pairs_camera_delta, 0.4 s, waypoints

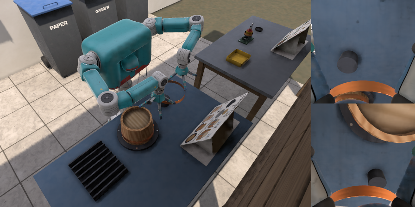R 9 22 1153, -5 70 72, -18 -71 68, 126, tips 0 -105 99, 104 0 100, 0 104 100, -104 0 100. L 173 -160 1308, 3 61 79, 98 -17 9, 126, tips 0 105 99, 104 0 100, 0 -104 100, -104 0 100. Base. Camera 1067, 1 -65 -76

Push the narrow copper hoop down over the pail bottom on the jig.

R: position x=-67 y=+43 z=-38 rotation rx=+0.7 ry=+0.1 rz=-0.1 thumb thumb_x=+0 thumb_y=+0 thumb_z=-1 index index_x=+1 index_y=+0 index_z=-2 middle middle_x=+0 middle_y=+9 middle_z=-14 ring ring_x=-9 ring_y=+0 ring_z=-13 | L: position x=-75 y=+53 z=-46 rotation rx=-0.3 ry=+0.1 rz=+0.5 thumb thumb_x=+0 thumb_y=+0 thumb_z=+0 index index_x=+1 index_y=+0 index_z=-1 middle middle_x=+0 middle_y=-7 middle_z=-11 ring ring_x=-6 ring_y=+0 ring_z=-9 | base forward=+0 left=+0 turn_left=+0.0
